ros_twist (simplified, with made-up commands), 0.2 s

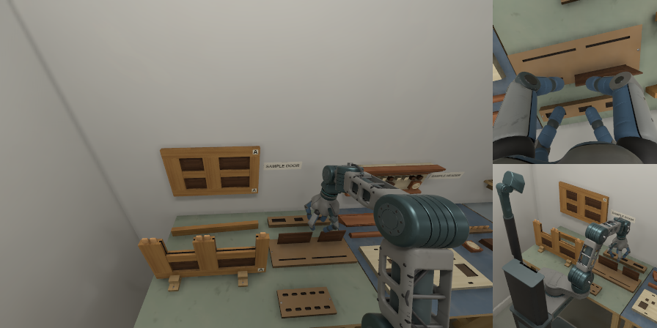R 501 -186 183, 1 1 -100, 84 55 1, 57, tips 0 -37 158, 37 0 158, 0 40 158, -38 0 158. Base. Camera 30 158 783, 85 -5 -52, -5 -100 0

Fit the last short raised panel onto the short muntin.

twist: {linear: {x: 0.032, y: -0.205, z: -0.095}, angular: {x: -0.02, y: 0.02, z: 0.43}}
gripper: {position: 0.051}
thumb: {thumb_x: 0.000, thumb_y: 0.012, thumb_z: 0.000}
index: {index_x: -0.005, index_y: 0.000, index_z: 0.000}
middle: {middle_x: 0.000, middle_y: 0.009, middle_z: 0.000}
ring: {ring_x: 0.007, ring_y: 0.000, ring_z: 0.000}
cmd_vel: {linear: {x: 0.000, y: 0.000}, angular: {z: 0.00}}
